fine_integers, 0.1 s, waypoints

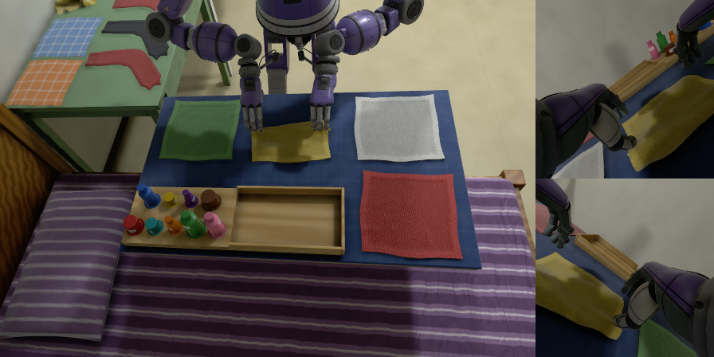R 336 -101 78, 29 2 -96, 95 7 29, 44, tips 15 17 124, 21 76 125, 4 77 125, -13 77 122. L 336 81 77, 28 -3 -96, -95 10 -28, 44, tips 15 -18 124, 21 -76 126, 4 -77 125, -13 -77 121. Base. Camera 1073 119 992, -50 -16 -85, -9 99 -13
33575,-10103,7764,19936,21379,3139,4423,1483,1723,12446,2096,7624,12508,402,7670,12517,-1258,7714,12198,33605,8085,7704,-19638,21789,-3093,4360,1489,-1786,12404,2098,-7616,12551,387,-7675,12521,-1295,-7673,12120,0,0,0

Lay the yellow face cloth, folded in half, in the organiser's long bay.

35795,-10355,8765,20187,21636,2667,4434,1497,1702,12447,2093,7629,12505,405,7675,12514,-1255,7726,12199,35810,8422,8727,-20296,22322,-1910,4370,1503,-1766,12405,2094,-7621,12549,391,-7680,12518,-1292,-7681,12118,21,66,-3
